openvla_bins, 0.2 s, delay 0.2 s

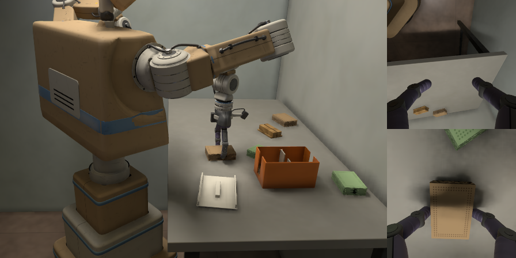R 93 70 1164, -4 93 38, 15 38 -91, 63, tips 0 -41 146, 0 39 147. L -199 -222 1454, 39 78 49, -9 -50 86, 66, tips 0 42 146, 0 -41 147. Base. Camera 533, 3 -92 -38

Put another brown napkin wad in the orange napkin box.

128 127 129 128 128 128 84 128 128 127 128 128 128 128 128 128 128 128 128 133 128 128 128 128 128 128 128 128 128
